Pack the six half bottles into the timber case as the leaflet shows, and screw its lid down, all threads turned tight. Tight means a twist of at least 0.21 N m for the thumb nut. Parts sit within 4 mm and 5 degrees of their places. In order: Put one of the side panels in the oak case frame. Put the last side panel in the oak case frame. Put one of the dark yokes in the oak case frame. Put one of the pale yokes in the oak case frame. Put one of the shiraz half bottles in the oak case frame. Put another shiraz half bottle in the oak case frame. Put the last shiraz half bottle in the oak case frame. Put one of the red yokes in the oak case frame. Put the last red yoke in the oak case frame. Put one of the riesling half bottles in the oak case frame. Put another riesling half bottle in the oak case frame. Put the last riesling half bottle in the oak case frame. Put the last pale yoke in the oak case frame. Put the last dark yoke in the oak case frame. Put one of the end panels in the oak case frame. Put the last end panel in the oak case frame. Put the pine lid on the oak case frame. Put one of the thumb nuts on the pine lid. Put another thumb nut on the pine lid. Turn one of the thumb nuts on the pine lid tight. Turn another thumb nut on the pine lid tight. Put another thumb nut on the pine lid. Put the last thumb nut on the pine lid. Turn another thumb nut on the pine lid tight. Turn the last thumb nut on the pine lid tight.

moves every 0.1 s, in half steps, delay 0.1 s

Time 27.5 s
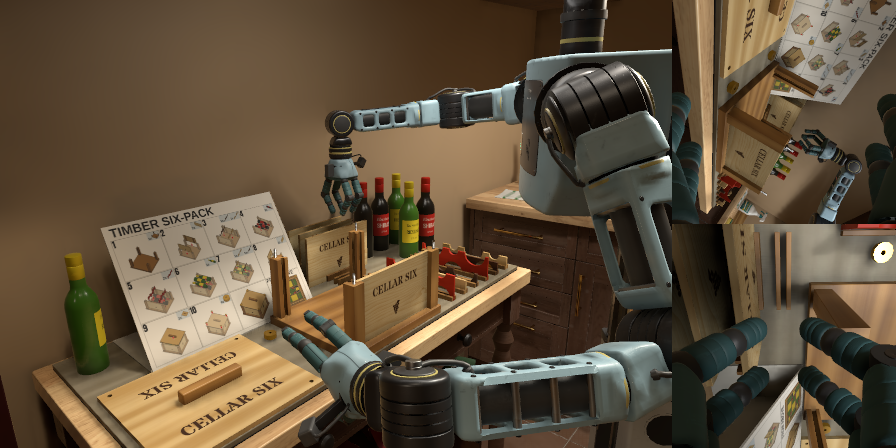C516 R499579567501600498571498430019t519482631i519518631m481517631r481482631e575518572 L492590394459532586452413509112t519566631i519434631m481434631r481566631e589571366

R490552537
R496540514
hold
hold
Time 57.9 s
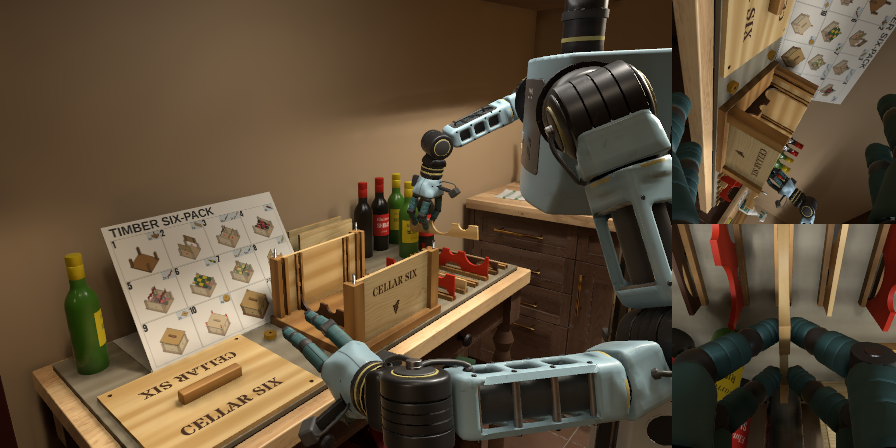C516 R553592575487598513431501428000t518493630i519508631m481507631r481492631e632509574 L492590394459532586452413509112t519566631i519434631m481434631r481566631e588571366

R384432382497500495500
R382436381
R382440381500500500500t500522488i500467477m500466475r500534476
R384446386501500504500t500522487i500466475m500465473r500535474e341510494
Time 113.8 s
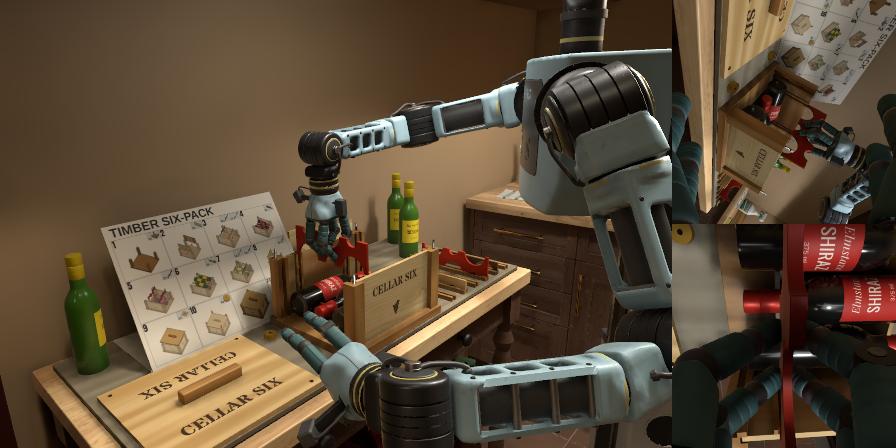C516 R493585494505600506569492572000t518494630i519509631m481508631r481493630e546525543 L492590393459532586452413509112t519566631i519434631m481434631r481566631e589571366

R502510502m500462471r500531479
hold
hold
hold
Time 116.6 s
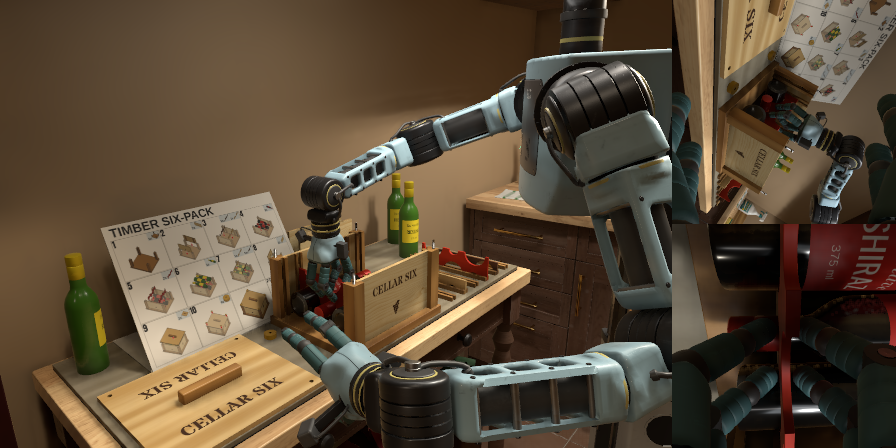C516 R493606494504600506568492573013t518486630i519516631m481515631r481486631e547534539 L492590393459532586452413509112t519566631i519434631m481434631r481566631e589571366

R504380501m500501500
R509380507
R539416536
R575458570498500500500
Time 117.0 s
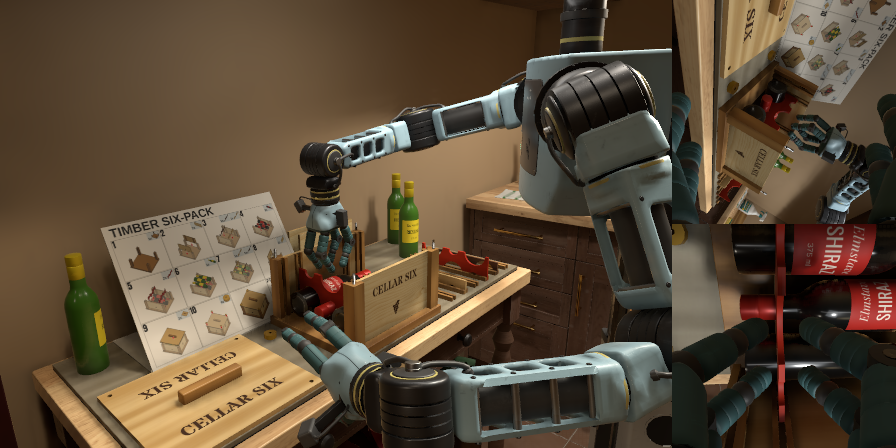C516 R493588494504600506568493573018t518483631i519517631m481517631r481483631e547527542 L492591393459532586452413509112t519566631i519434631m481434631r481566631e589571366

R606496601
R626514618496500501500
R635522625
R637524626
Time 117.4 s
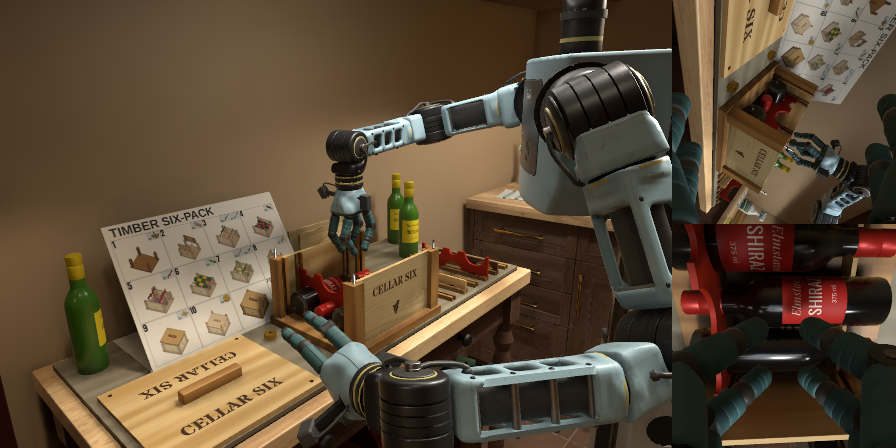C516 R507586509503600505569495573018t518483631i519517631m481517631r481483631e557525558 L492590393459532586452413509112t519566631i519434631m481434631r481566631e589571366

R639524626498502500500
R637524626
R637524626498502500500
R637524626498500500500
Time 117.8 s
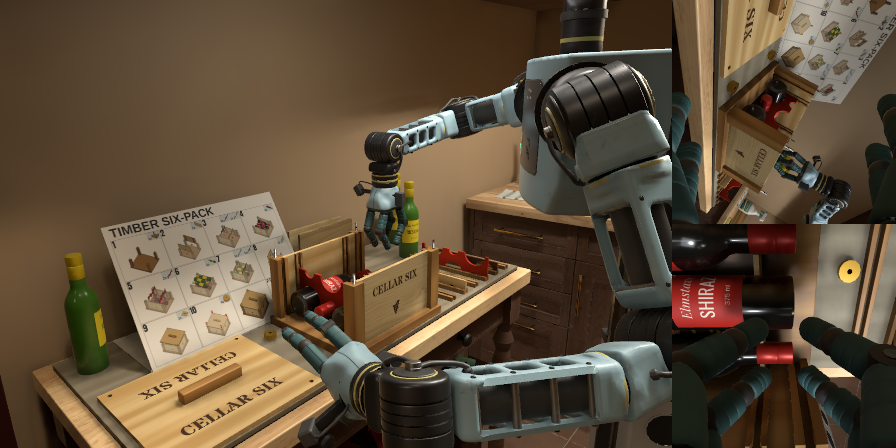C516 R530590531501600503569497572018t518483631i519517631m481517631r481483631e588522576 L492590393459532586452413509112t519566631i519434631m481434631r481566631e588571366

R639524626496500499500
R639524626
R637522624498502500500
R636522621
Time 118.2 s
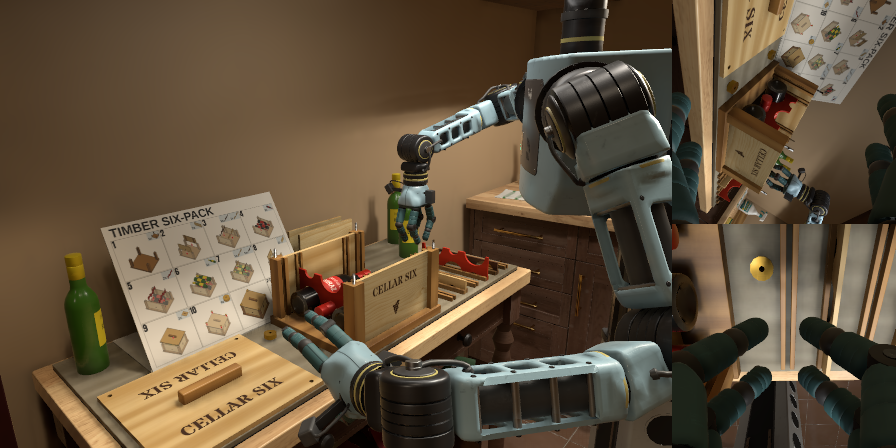C516 R548594548501600501569498572018t518483631i519517631m481517631r481483631e609516579 L492590394459532586452413509112t519566631i519434631m481434631r481566631e588571366

R632520621500500502500e642436456
R628520616500500502500
R614524604498500502500
R596530585
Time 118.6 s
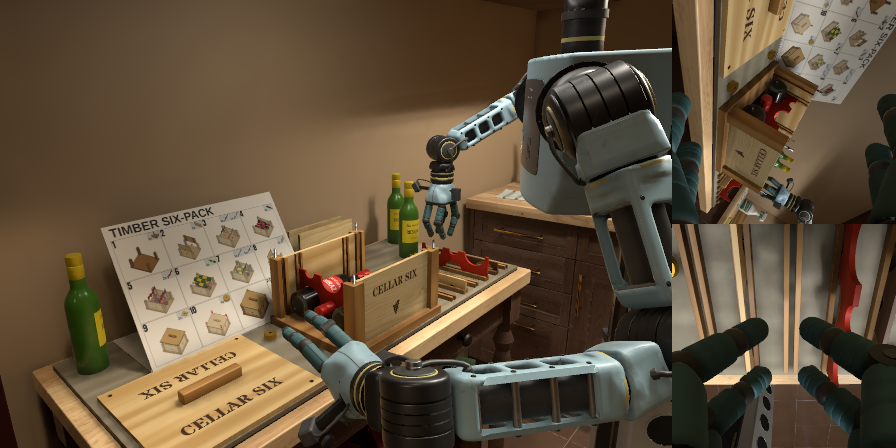C516 R568597567500600500569500572018t518483631i519517631m481517631r481483631e632506574 L492590394459532586452413509112t519566631i519434631m481434631r481566631e588571366

R564540558
R536548532
R514540512
hold
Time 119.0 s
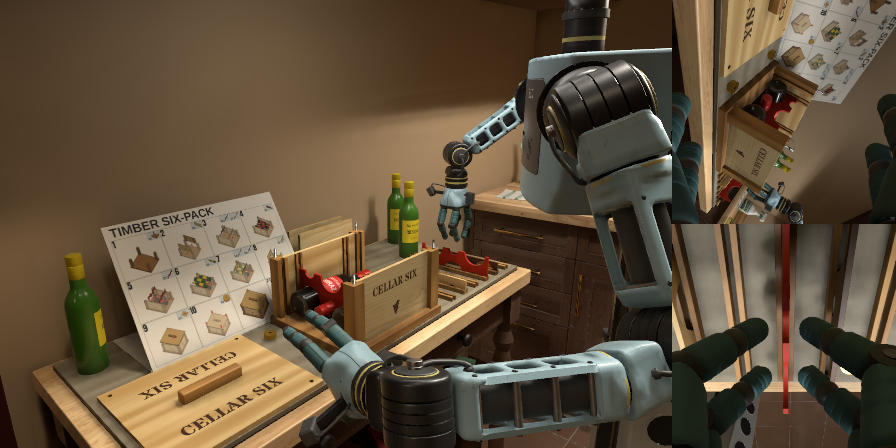C516 R578603576500600500569500572018t518483631i519517631m481517631r481483631e639502570 L493590394459532586452413509112t519566631i519434631m481434631r481566631e588571366

hold
hold
hold
hold
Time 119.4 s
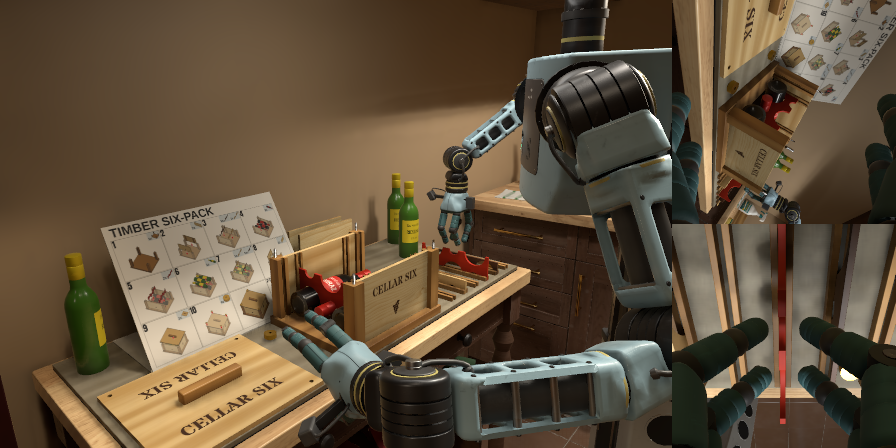C516 R578605576500600500569500572018t518483631i519517631m481517631r481483631e638503571 L492590394459532586452413509112t519566631i519434631m481434631r481566631e588571366

hold
R498500498
hold
hold
R498498498
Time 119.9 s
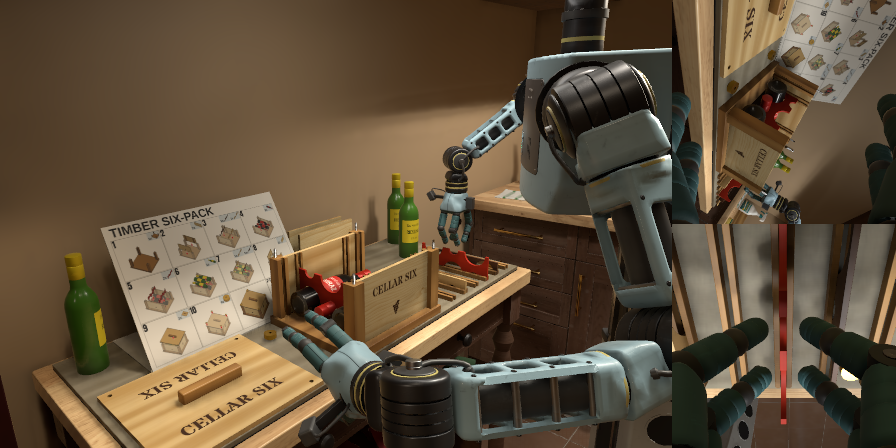C516 R578605576500600500569500572018t518483631i519517631m481517631r481483631e637503571 L492590394459532586452413509112t519566631i519434631m481434631r481566631e588571366

hold
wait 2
R502516498500502502500
R502534498
R502554498
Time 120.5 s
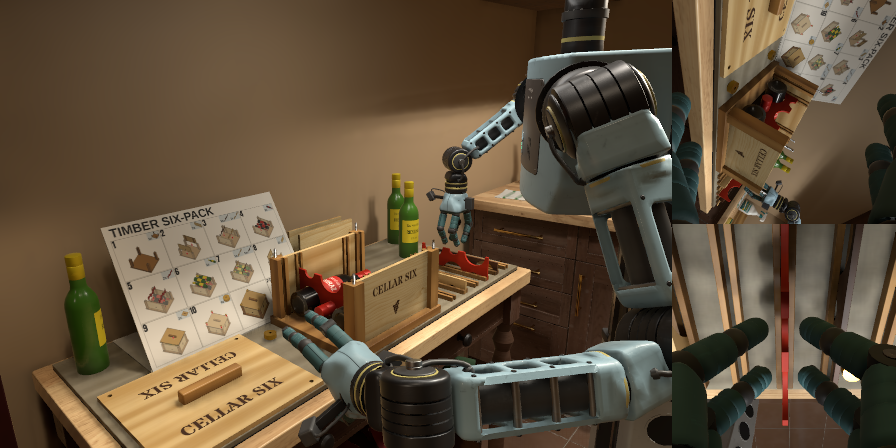C516 R578607576500600500570500571018t518483631i519517631m481517631r481483631e636503572 L492590394459532586452413509112t519566631i519434631m481434631r481566631e588571366

R502562500
R502560500
R500550498
R500534498
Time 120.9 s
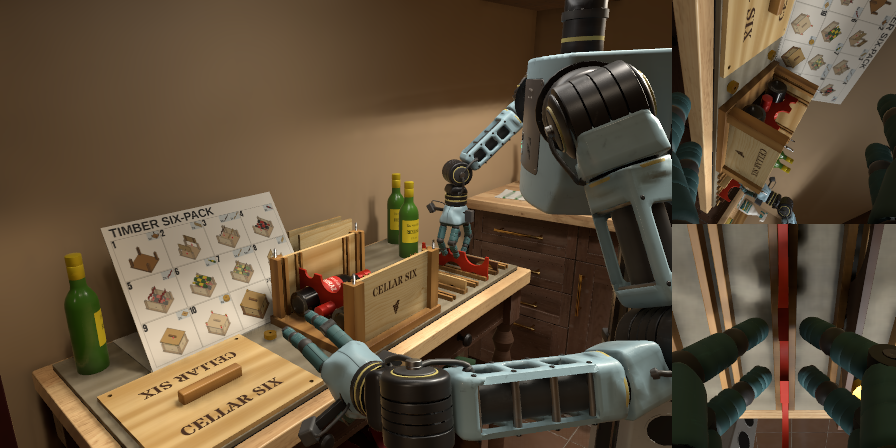C516 R578616576500600500570501571018t518483631i519517631m481517631r481483631e632506574 L492590394459532586452413509112t519566631i519434631m481434631r481566631e588571366

hold
hold
hold
hold
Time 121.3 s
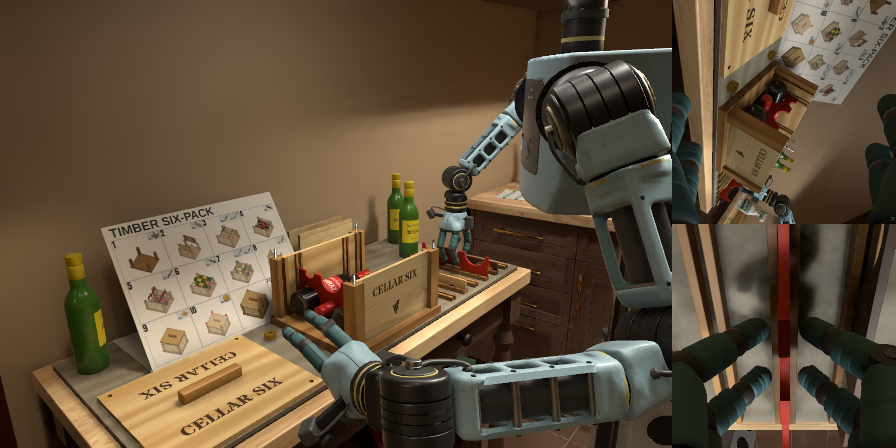C516 R578619576500600500570501571018t518483631i519517631m481517631r481483631e630508575 L492590394459532586452413509112t519566631i519434631m481434631r481566631e588571366

Rt500505500i500495500m500495500r500505500
hold
Rt500505500i500495500m500495500r500505500
Rt500505500i500495500m500495500r500505500
Rt500505500i500495500m500495500r500505500
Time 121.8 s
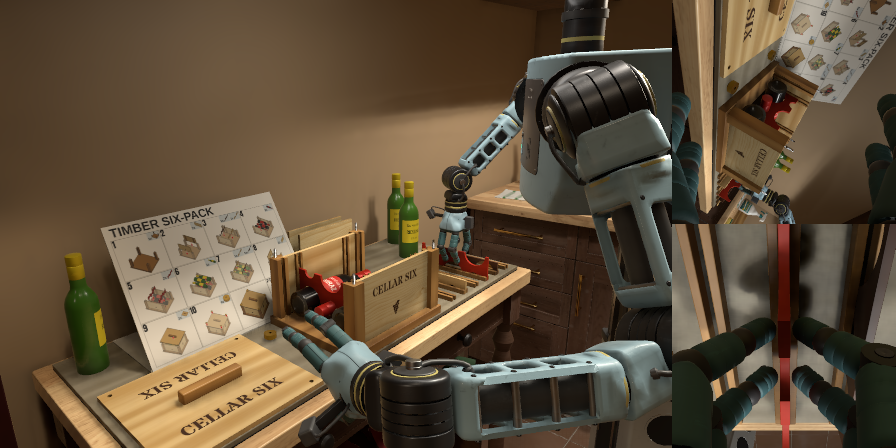C516 R578619576499600500570501571007t518489631i519512631m481512631r481489631e630508575 L492590394459532586452413509112t519566631i519434631m481434631r481566631e588571366

Rt500505500i500495500m500495500r500505500
R502494498t500501499i500498499m500499499r500501499
R502474498t500510494i500484492m500484492r500515492
R498448498t500520489i500471482m500471482r500528482
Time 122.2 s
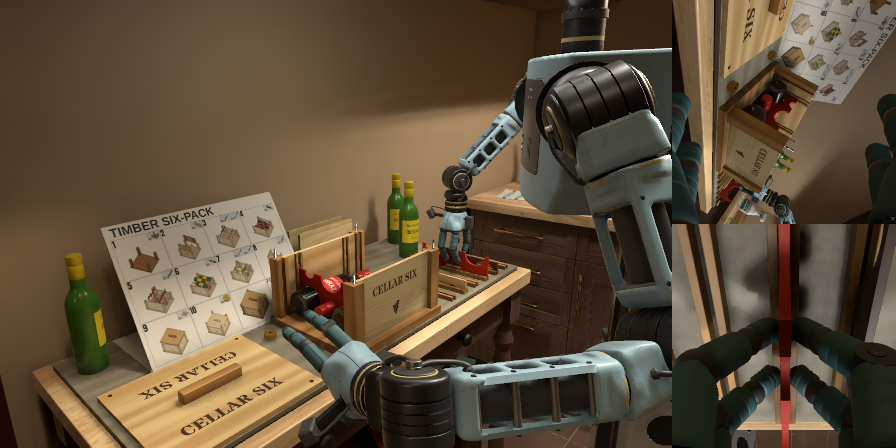C516 R578619576499600500570501571003t518491631i519510632m481510631r481491631e630508575 L492590394459532586452413509112t519566631i519434631m481434631r481566631e588571366

R480420485t500525484i500463472m500464473r500536473e535484483
R459402466t500524485i500464474r500535475
R428398441i500464473m500465474
R404400423t500523486r500534475
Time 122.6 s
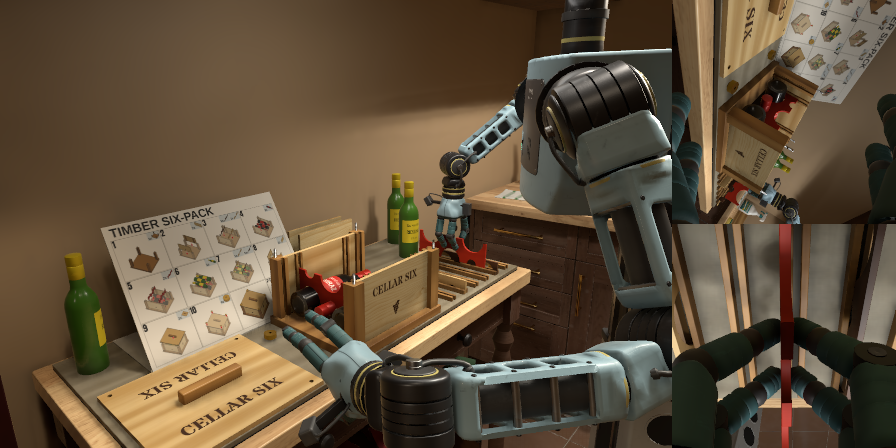C516 R573605572499600500570501571000t518493630i519509631m481508630r481493630e635505573 L492590394459532586452413509112t519566631i519434631m481434631r481566631e588571366

R388402409
R383402404
R382402399
R384400396
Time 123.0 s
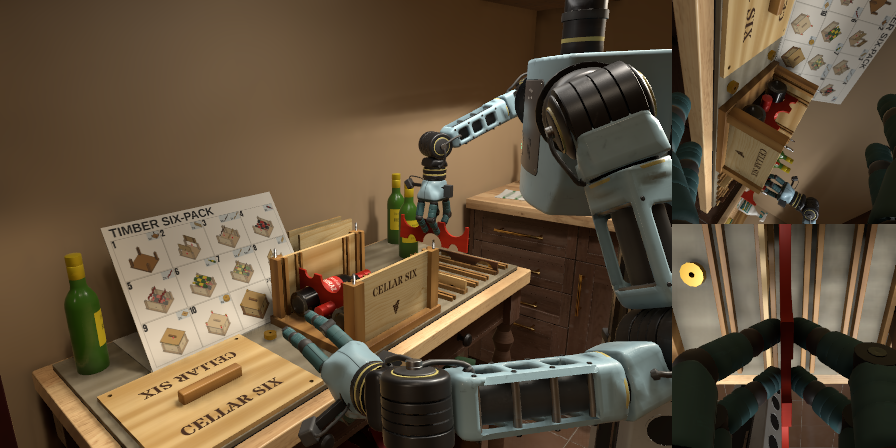C516 R558592560499600500570500571000t518493630i519509631m481508630r481493630e629508576 L492590394459532586452413509112t519566631i519434631m481434631r481566631e588571366

R387402392
R387404388
R390414386e340522500
R393426387
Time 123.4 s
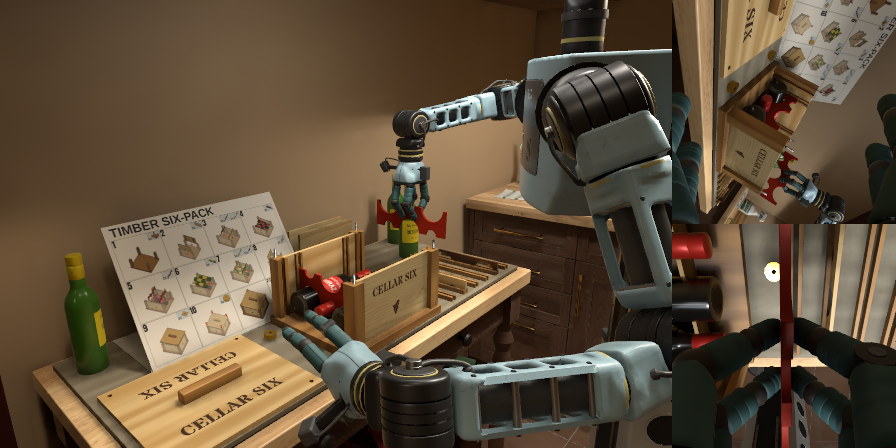C516 R540577544500600500570500571000t518493630i519509631m481508630r481493630e610514580 L492590394459532586452413509112t519566631i519434631m481434631r481566631e588571366

R403444392
R415468402
R435500422
R454528445
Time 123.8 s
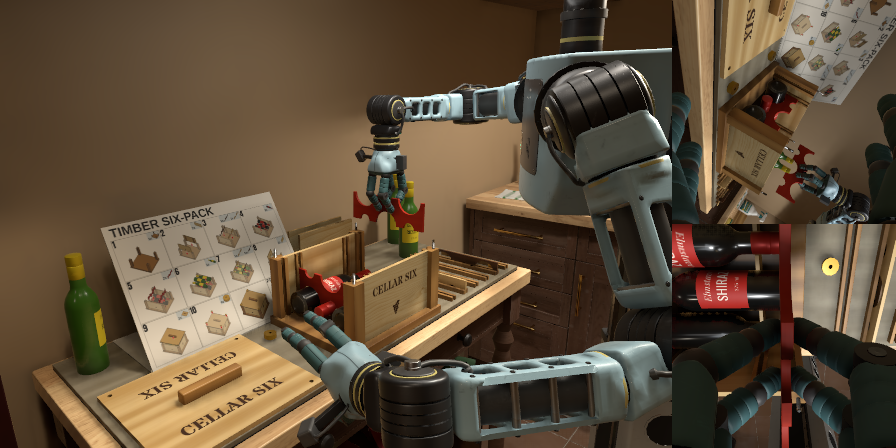C516 R525569528500600500570500571000t518493630i519509631m481508630r481493630e586516577 L492590394459532586452413509112t519566631i519434631m481434631r481566631e588571366

R474546468
R490550484
R499538494
hold
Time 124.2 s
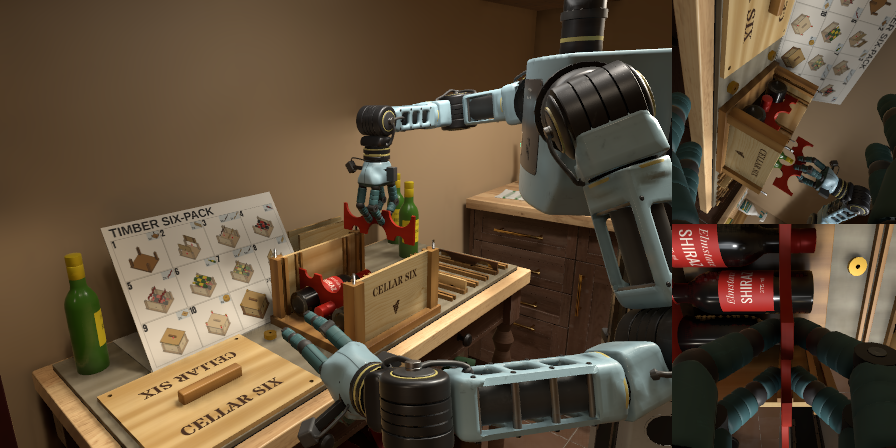C516 R520576522500600500570500571000t518493630i519509631m481508630r481493630e577519573 L492590393459532586452413509112t519566631i519434631m481434631r481566631e589571366

hold
hold
hold
hold
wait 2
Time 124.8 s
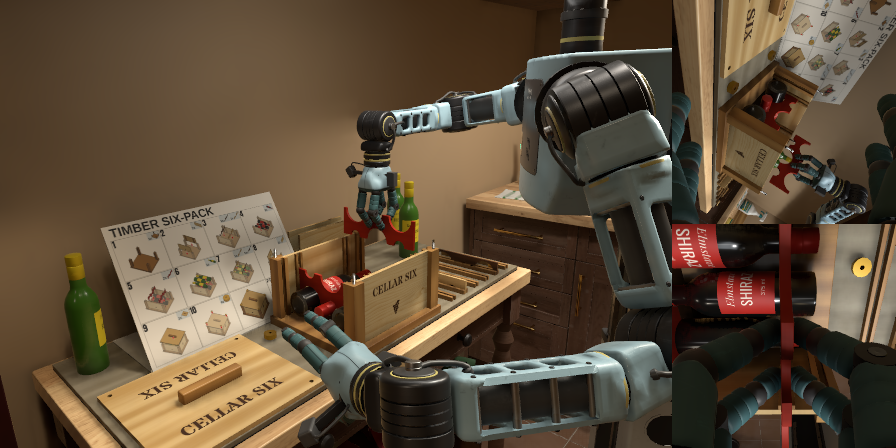C516 R520577522499600500570501571000t518493630i519509631m481508630r481493630e577520573 L492590394459532586452413509112t519566631i519434631m481434631r481566631e589571366

R504500503
Rt500522487i500464472
hold
R504498501
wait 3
R502500500
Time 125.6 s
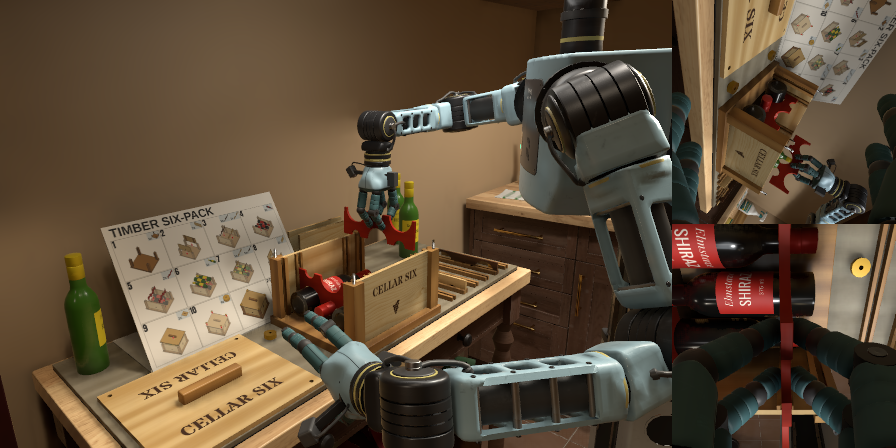C516 R520577522499600500570501571000t518493630i519508630m481508630r481493630e578520573 L492590394459532586452413509112t519566631i519434631m481434631r481566631e589571366

R502504498503500496500
R500508498503500494500
R501512496505498493500
R500512498
R502512498
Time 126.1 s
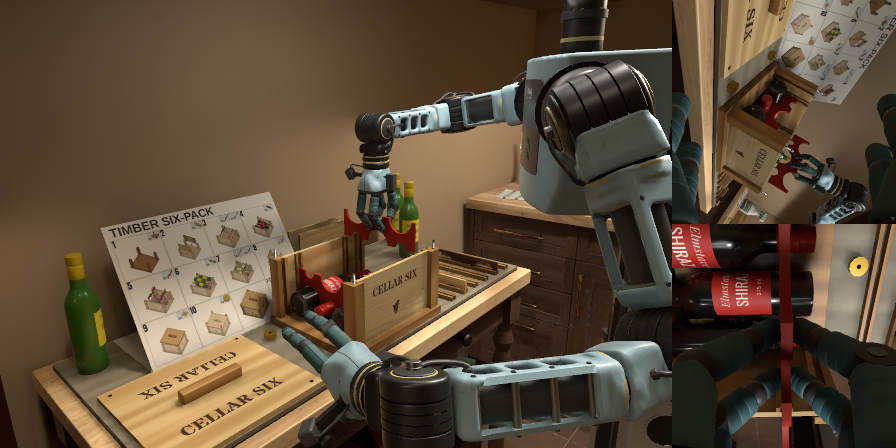C516 R520579522502600501570497572000t518493630i519508630m481508630r481493630e576521572 L492590394459532586452413509112t519566631i519434631m481434631r481566631e589571366

R502512500500500500500
R502512500
R502512500
R502510500
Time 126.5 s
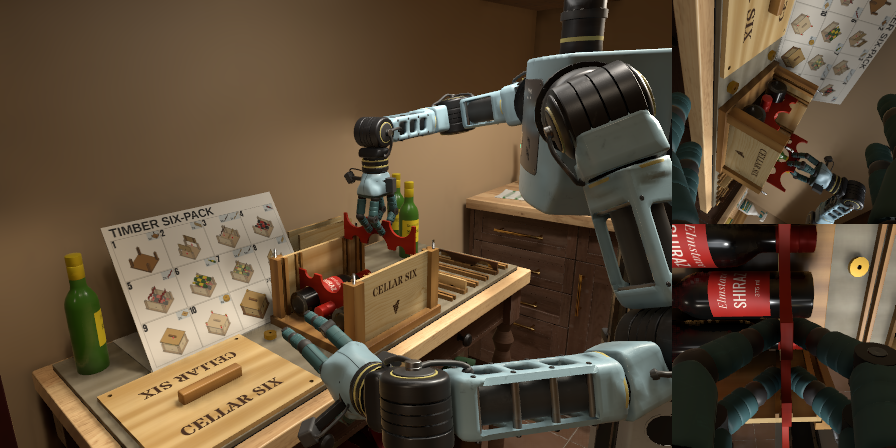C516 R520581522503600502570497572000t518493630i519508630m481508630r481493630e575522572 L492590394459532586452413509112t519566631i519434631m481434631r481566631e589571366

hold
hold
hold
hold
R502520500
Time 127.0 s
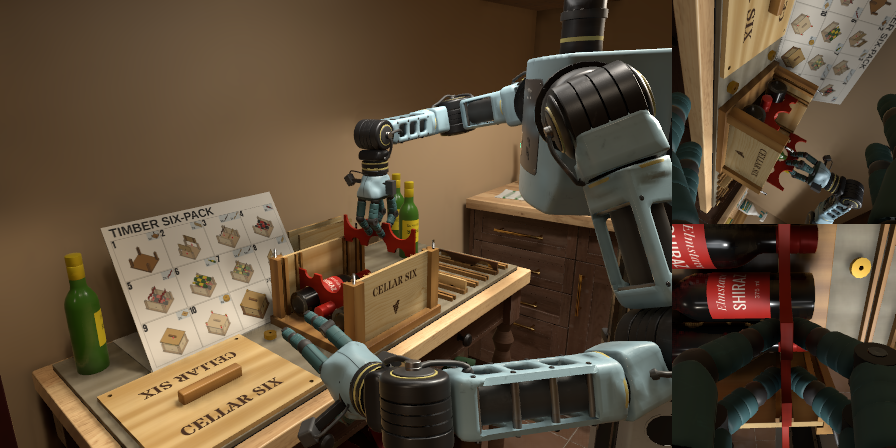C516 R520582522503600502570497572000t518493630i519508630m481508630r481493630e575522572 L492590394459532586452413509112t519566631i519434631m481434631r481566631e589571366

R502540500m500464473
R502568500
R502584500
R502592500e494530489
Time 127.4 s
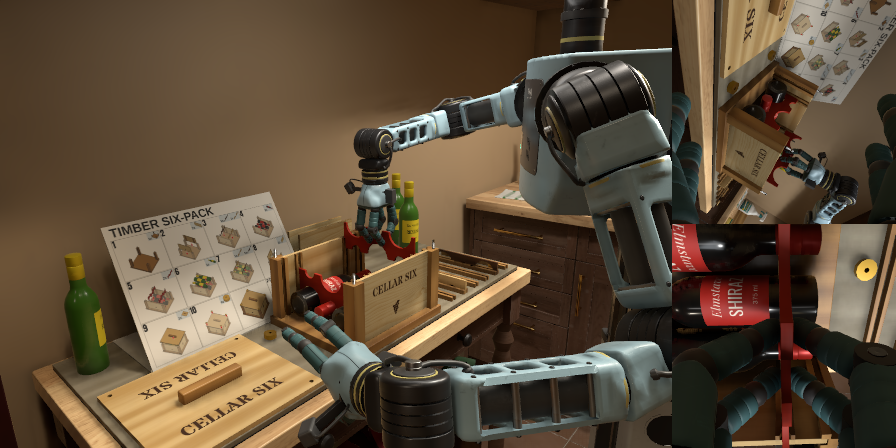C516 R520588522503600502570497572000t518493630i519508630m481508630r481493630e575524571 L492590394459532586452413509112t519566631i519434631m481434631r481566631e589571366

R504592501e494528489
R504578501e493520491
R504560499e495520491
R504536501
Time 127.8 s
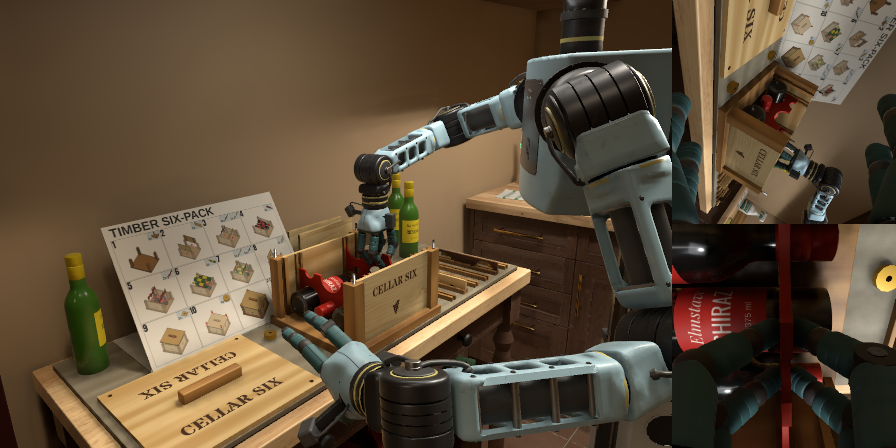C516 R520602522503600502570496572000t518493630i519508630m481508630r481493630e574528570 L492590394459532586452413509112t519566631i519434631m481434631r481566631e589571366

R502518500
hold
hold
hold
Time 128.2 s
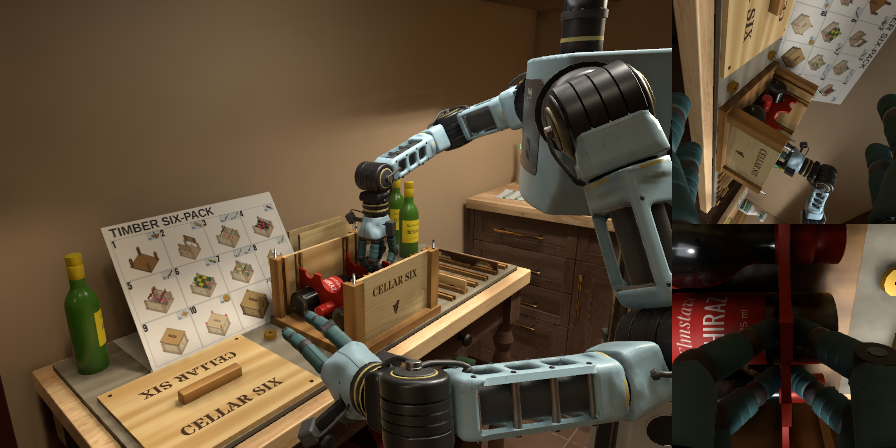C516 R520605522503600502570497572000t518493630i519508630m481508630r481493630e574530569 L492590393459532586452413509112t519566631i519434631m481434631r481566631e589571366

R502500500t500517492i500471481m500471482r500527483
Rt500506497i500489495m500489495r500510495
R502498500t500499500i500501500m500501500r500499500
R502494500t500497500i500503500m500503500r500497500
R502476500t500496500i500505500m500505500r500496500
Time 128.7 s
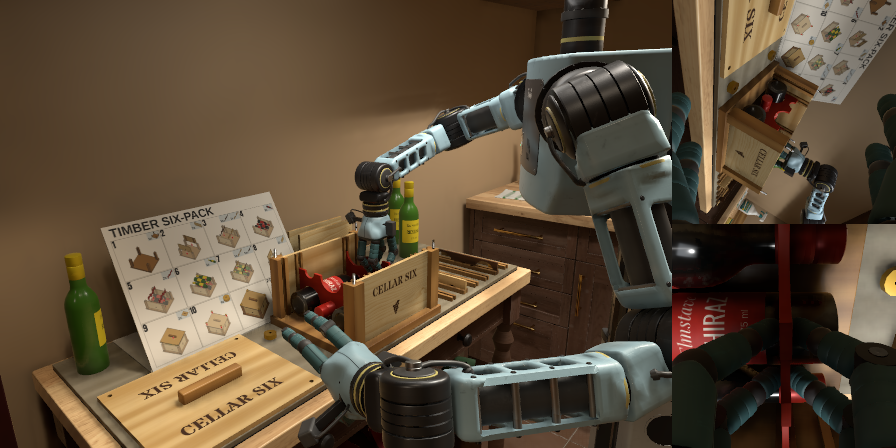C516 R520605522503600502570497572002t518492630i519510631m481510631r481492630e574530569 L492590393459532586452413509112t519566631i519434631m481434631r481566631e588571366

R502450500t500482500i500517500m500517500r500482500
R502418500
R504398503500500502500t500488500i500511500m500511500
R506400513501494510500r500495500
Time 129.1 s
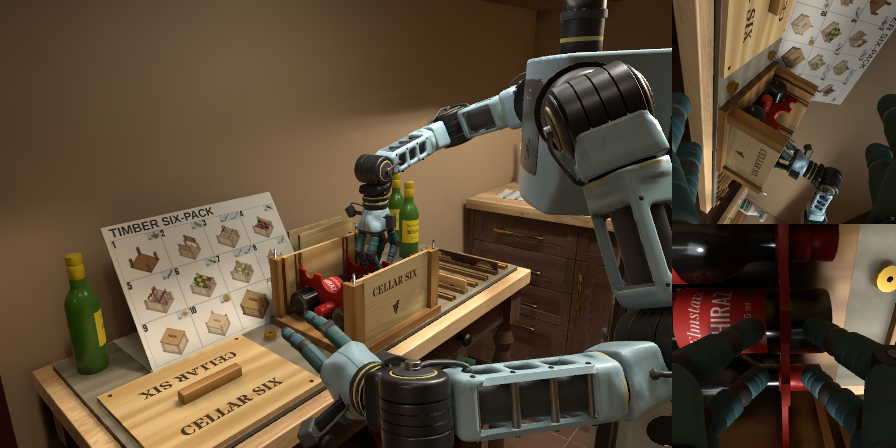C516 R520599522502600502570497572029t518477631i519523631m481523631r481478631e575528570 L492590394459532586452413509112t519566631i519434631m481434631r481566631e589571366

R509416534499488520500
R519452574496476540500
R532486612495466558500
R547506634496462570500
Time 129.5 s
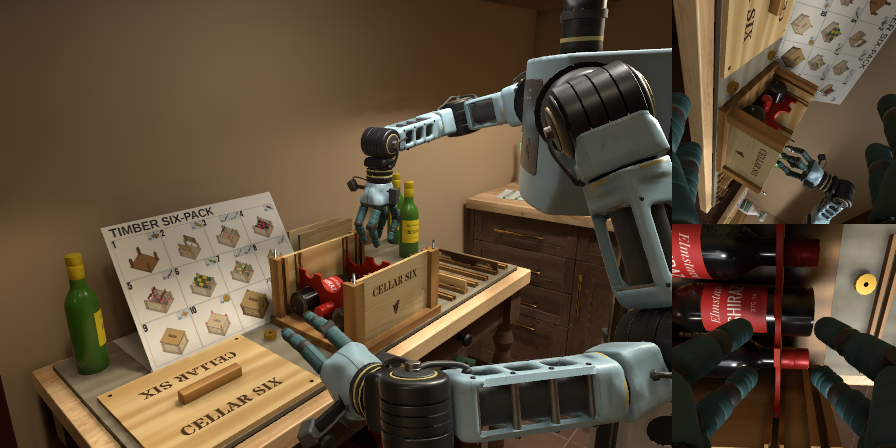C516 R520586526493600501566504575037t518473631i519527631m481527631r481474631e582522575 L492591393459532586452413509112t519566631i519434631m481434631r481566631e589571366

R556510640499462573500
R563506631504466569500
R565504621508472566500
R564502611511476562500e642434456
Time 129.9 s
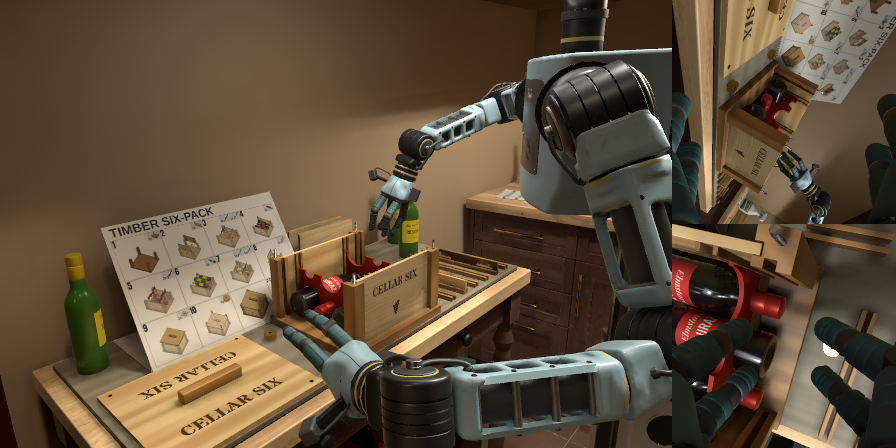C516 R526587547458591494544526586037t518473631i519527631m481527631r481474631e616513579 L493590394459532586452413509112t519566631i519434631m481434631r481566631e588571366

R564500601512480558500
R563496592510486554500
R562494588513490550500
R562492588515492551500e489424490
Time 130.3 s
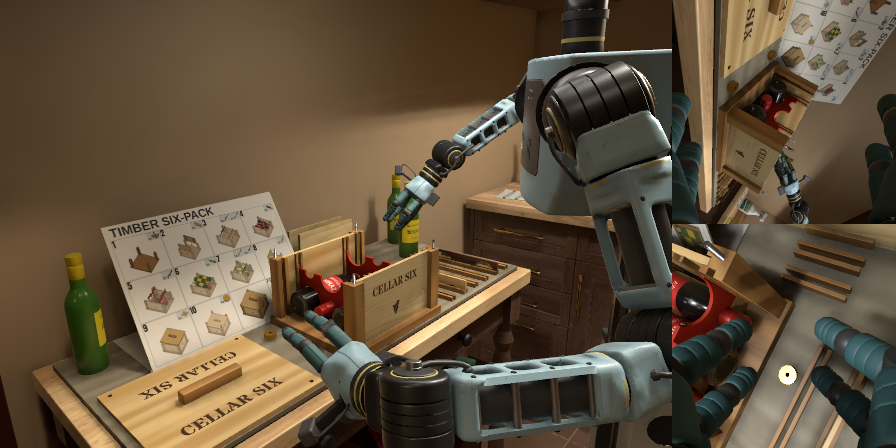C516 R535588562433574491524533591037t518473631i519527631m481527631r481474631e635503573 L492590394459532586452413509112t519566631i519434631m481434631r481566631e588571366

R563492590517492551500
R573492592518492555500
R583490597519494560500r500499500
R592490599523498564500
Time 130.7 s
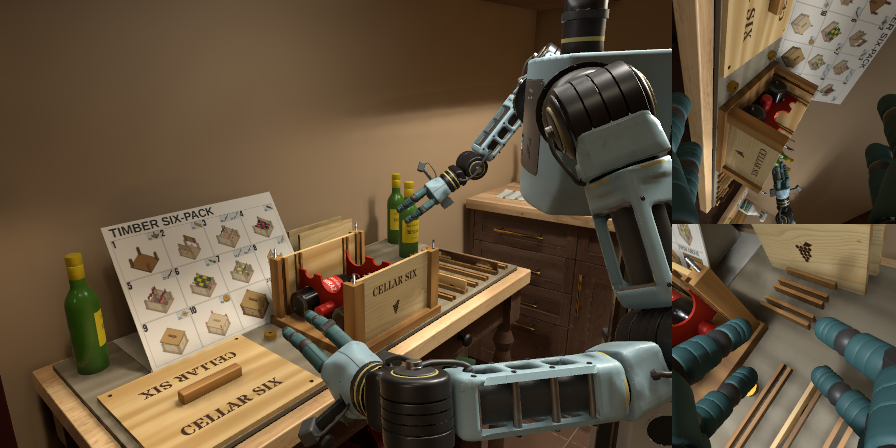C516 R545586577416554493511530595037t518473631i519527631m481527631r481474631e633494572 L492590394459532586452413509112t519566631i519434631m481434631r481566631e588571366

R596490601526500567500
R597488597529504565500
R591488594529508563500
R582490587530512559500
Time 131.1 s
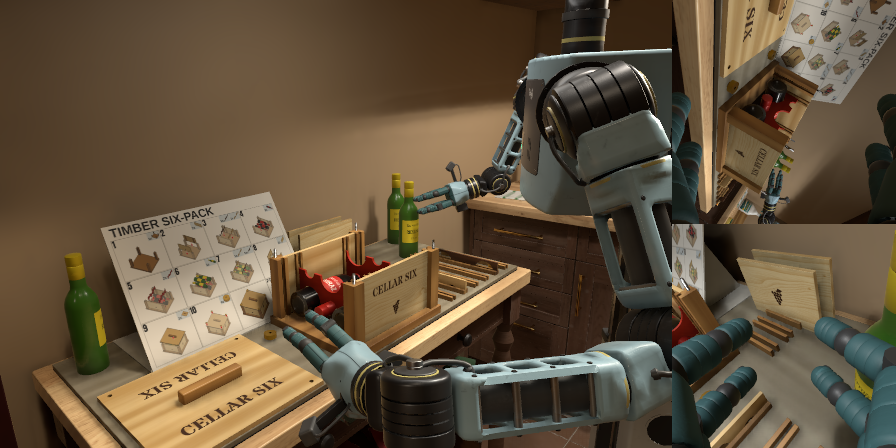C516 R559584593403524497502520598037t518473631i519527631m481527631r481473631e631500574 L492590394459532586452413509112t519566631i519434631m481434631r481566631e588571366

R569492577528514555500
R543494565527514549500
R512496552524514544500
R479496535516510531500
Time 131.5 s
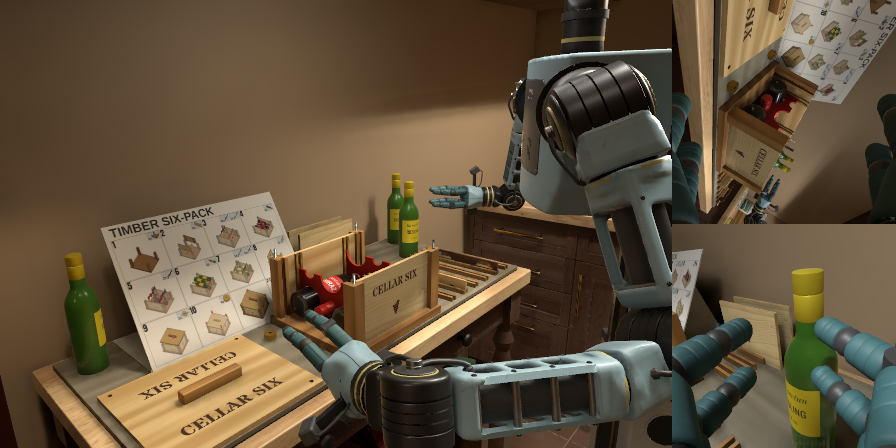C516 R571582607400492505504505600037t518473631i519527631m481527631r481473631e623517577 L492590394459532586452413510112t519566631i519434631m481434631r481566631e588571366

R459498518
R461498506
R474500500
hold
